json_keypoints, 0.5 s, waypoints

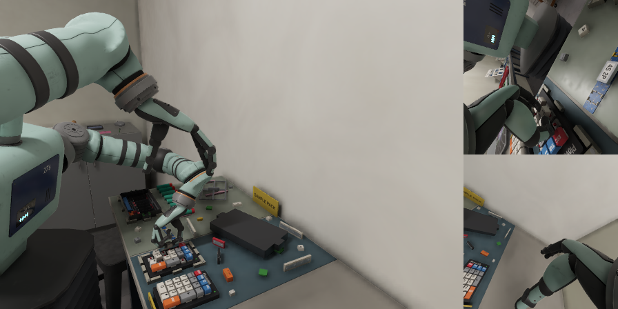R 480 -200 1139, 0 0 -100, 100 0 0, 81, tips 13 -10 103, 18 89 104, 3 90 105. L 426 19 830, 13 -27 -95, 91 42 1, 6, tips 16 -26 90, 15 -50 92, 6 -37 54. Base. Camera 524 -631 1297, 9 95 -30, 100 -9 2
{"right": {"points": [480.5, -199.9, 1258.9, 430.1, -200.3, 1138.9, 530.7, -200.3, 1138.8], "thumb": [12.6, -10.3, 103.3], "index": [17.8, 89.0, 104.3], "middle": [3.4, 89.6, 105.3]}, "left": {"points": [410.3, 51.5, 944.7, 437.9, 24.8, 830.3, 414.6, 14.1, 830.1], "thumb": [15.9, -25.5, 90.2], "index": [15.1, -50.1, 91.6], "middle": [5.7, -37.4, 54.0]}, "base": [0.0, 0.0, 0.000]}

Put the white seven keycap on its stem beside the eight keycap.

{"left": {"points": [409.1, 57.9, 942.1, 435.4, 20.7, 830.6, 416.9, 13.1, 830.6], "thumb": [16.5, -29.4, 88.4], "index": [16.1, -46.3, 89.7], "middle": [5.7, -37.4, 53.9]}, "base": [-0.1, 0.0, 0.000]}
